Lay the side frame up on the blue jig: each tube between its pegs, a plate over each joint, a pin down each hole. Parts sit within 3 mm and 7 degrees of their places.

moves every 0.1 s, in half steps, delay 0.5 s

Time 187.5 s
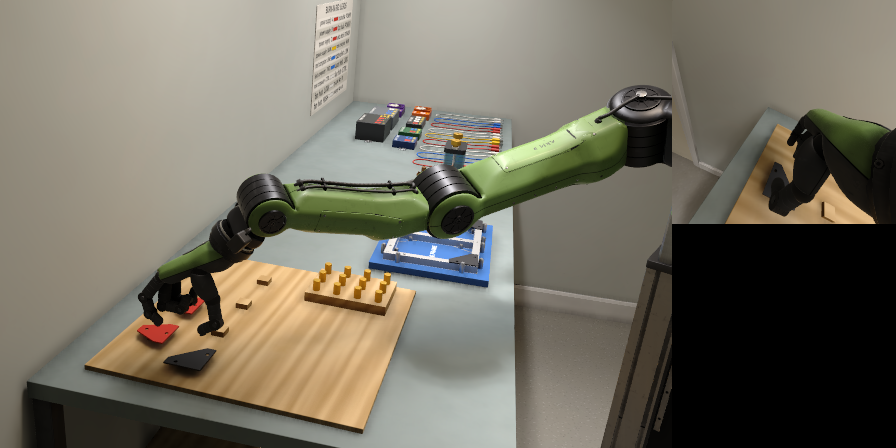C521 R453628468496598483403500526035t515512612i515581612m506543574r490540566e547583500

hold
hold
hold
hold
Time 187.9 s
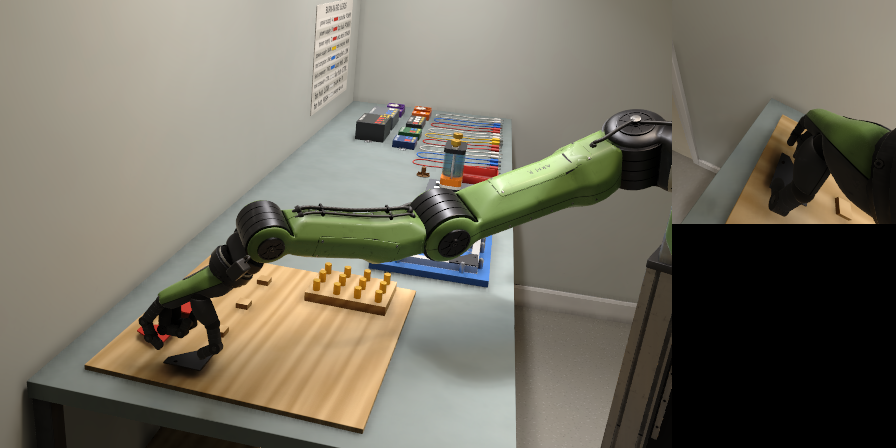C521 R453636468496598483403500526035t515512612i515581612m506543574r490540566e547592500

hold
hold
hold
hold
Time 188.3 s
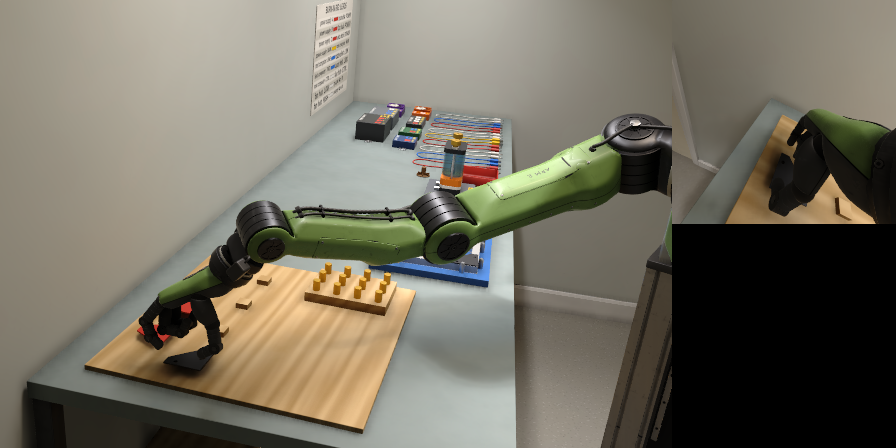C521 R453636468495598483403500526035t515512612i515581612m506543574r490540566e547593500

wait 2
R507510505503500499500
R510520508
R508522508503502499500
R503518503
R502512501500500500500
R501508498
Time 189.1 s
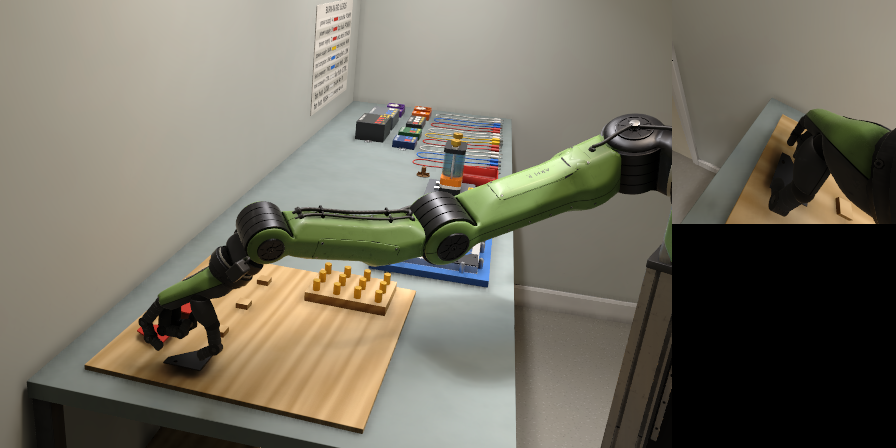C521 R453636468496598483403500526035t515512612i515581612m506543574r490540566e547593500

hold
hold
hold
Rt500501500i500499500
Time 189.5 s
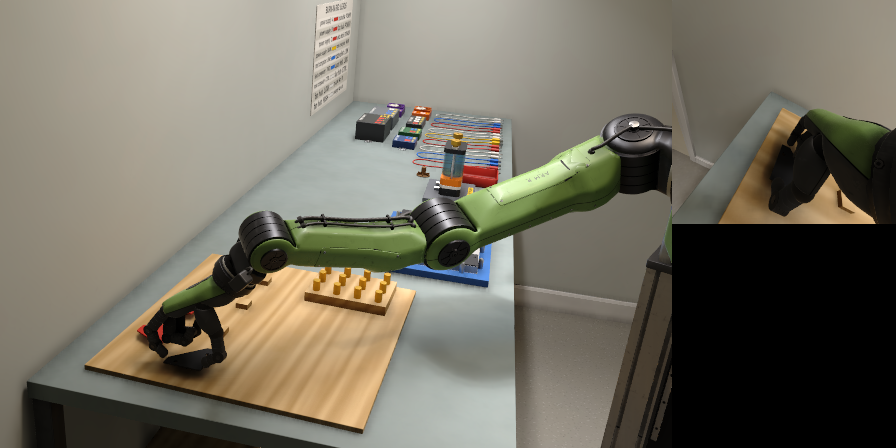C521 R454640469496599485404500527035t515512612i515581612m506543574r490540566e548596501

Rt500504499i501496499m500500498r500500498
Rt500505499i501495499m500500497r500500497
Rm500500497r500500497
Rm500500497r500500497
Rm500500497r500500497
Rm500500497r500500497
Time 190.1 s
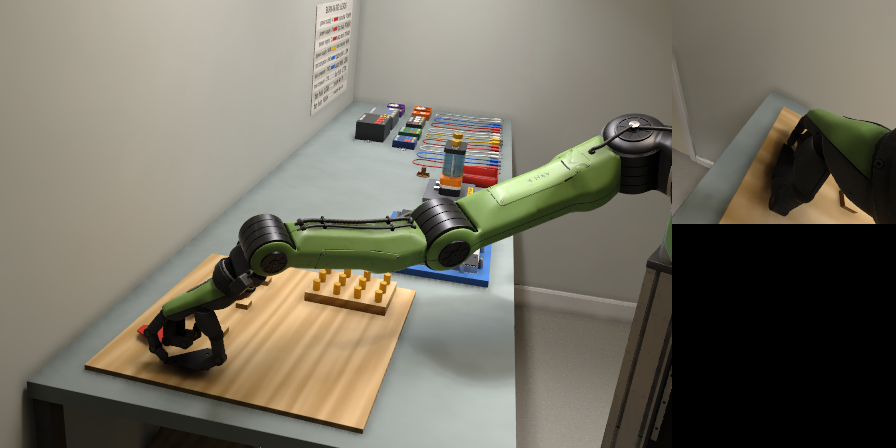C521 R454641469496599485404500526034t515513611i515581612m506543574r490540566e548596501

Rm500500497r500500497
R502496501m500500497r500501498
R502486501
R500476500m500501498r500501499
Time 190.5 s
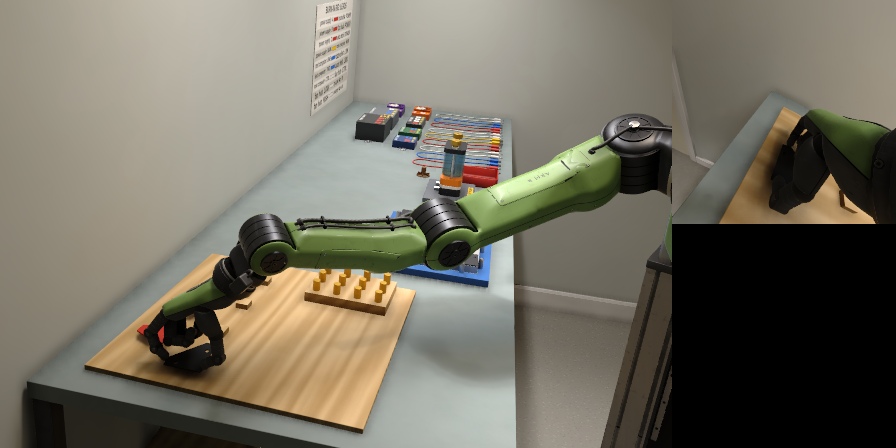C521 R454641469496599484404500526032t515514611i516579611m506544570r490540562e548596501

R500468500
R500462500
R500458500
R500466500
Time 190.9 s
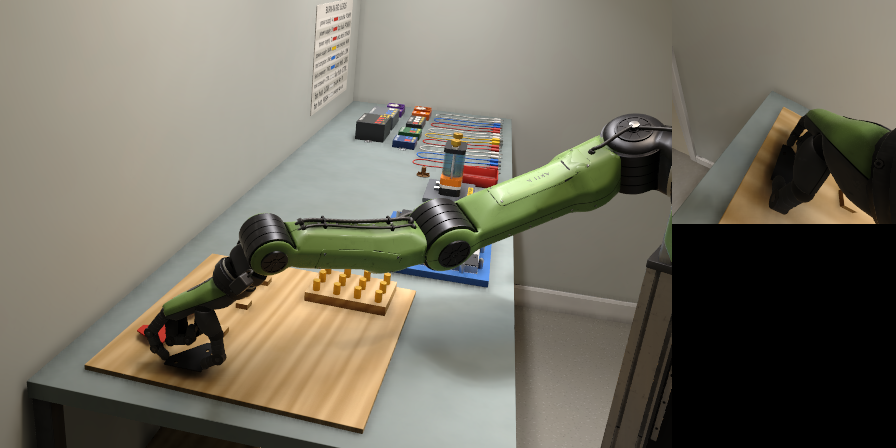C521 R454640469496599485404500527032t515514611i516579611m506544566r490541559e548596501

R502484501
R503496499500500500500
hold
hold
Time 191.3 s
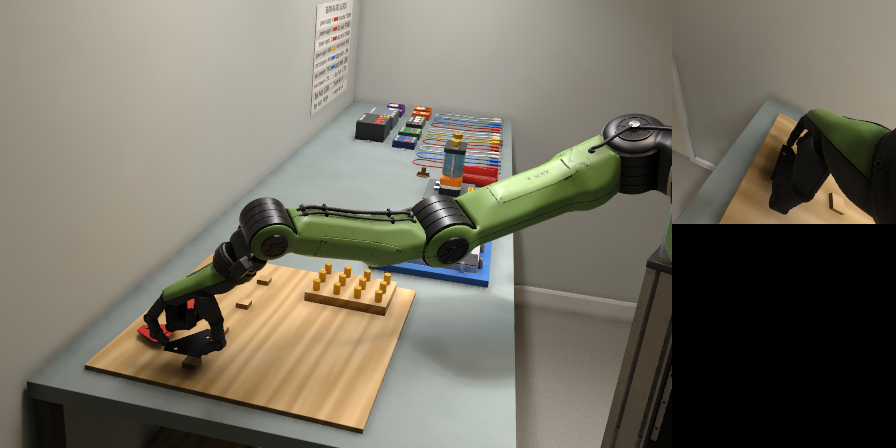C521 R454634469496599485404500527032t515514611i516579611m506545565r490542558e547595501

R500498500
R500488500e500488500
R500474500e500474500
R500460500e500462500
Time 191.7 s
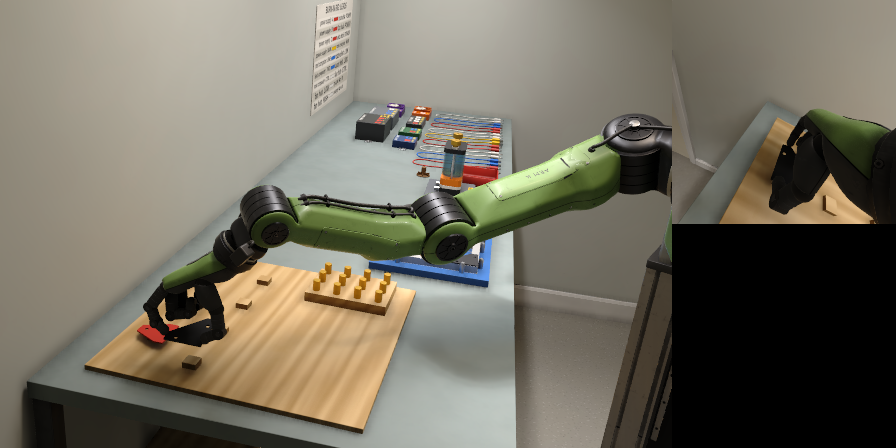C521 R454630469496599485404500527032t515514611i516579611m506545565r490542558e547594501

R502450501e500458500
R500448500e500456500
R500456500e500458500
R500462500e500460500
R500460500e500460500
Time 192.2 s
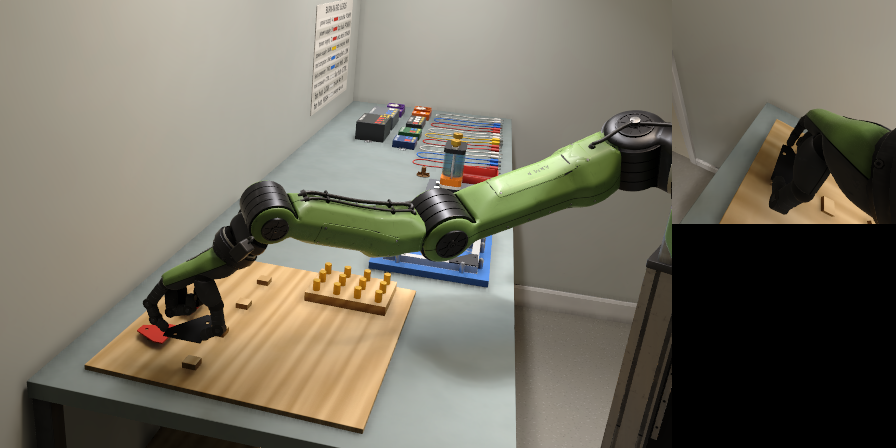C521 R454628469496599485404500527032t515514611i516579611m506545565r490542558e547592501

R501460498e500460500
R503458499e500460500
R503458499e500460500
R500460500e500460500
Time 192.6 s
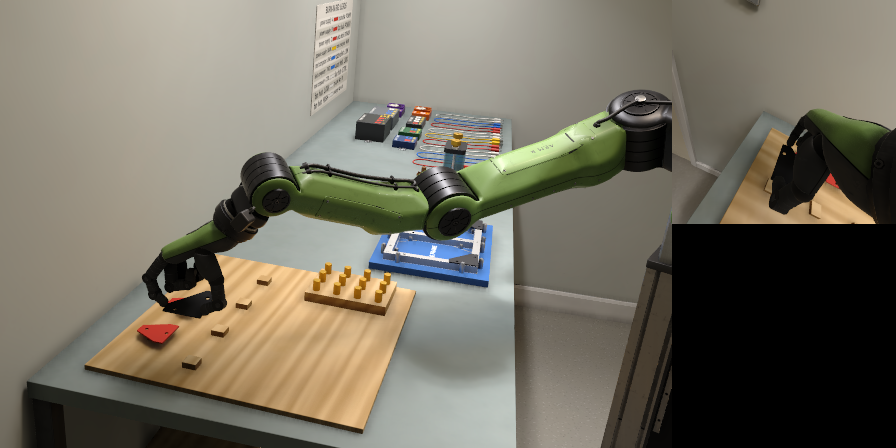C521 R454618469496599485404500527032t515514611i516579611m506545565r490542558e547583501

R500460500e500460500
R500460500e500460500
R500460500e500460500
R500462500e500462500
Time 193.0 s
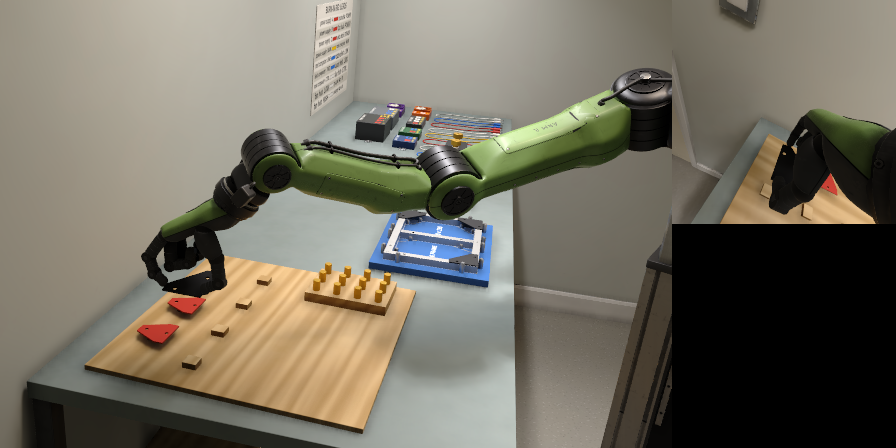C521 R454610469496599485404500527032t515514611i516579611m506545565r490542558e547574501

R500462500e500462500
R500462500e500462500
R500468500e502464501
R502480501e502472501
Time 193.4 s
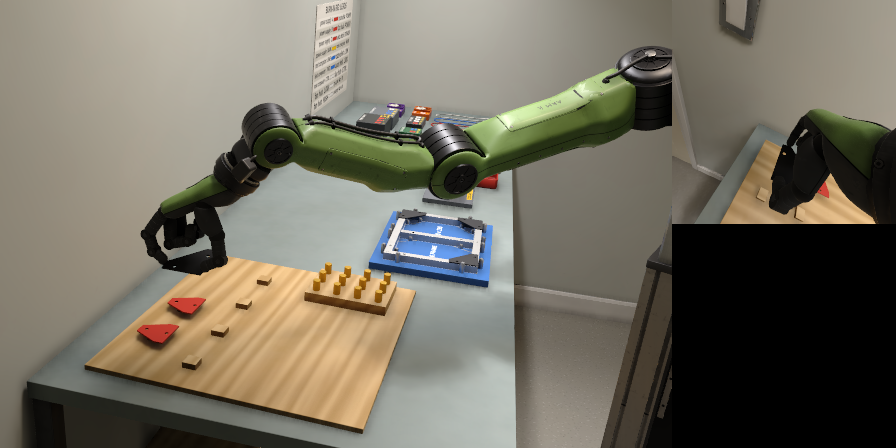C521 R454601469496599485404500527032t515514611i516579611m506545565r490542558e547566501

hold
hold
hold
hold
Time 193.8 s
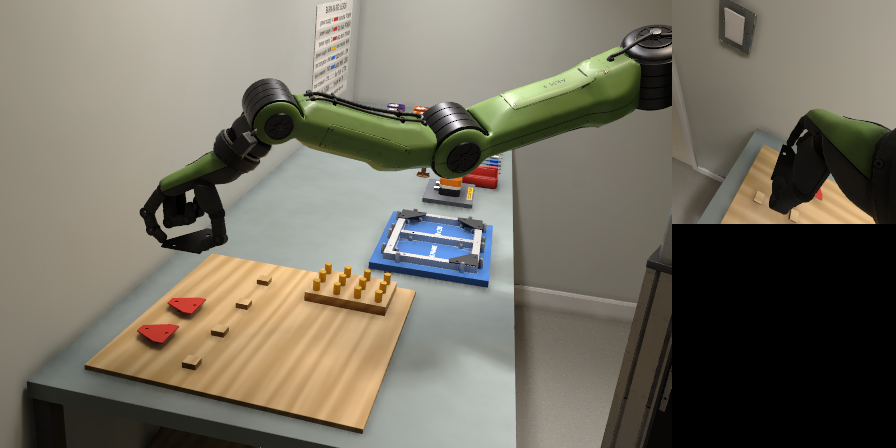C521 R454593469496599485404500527032t515514611i516579611m506545565r490542558e547558501

hold
B498500500
B490500498
B478500495
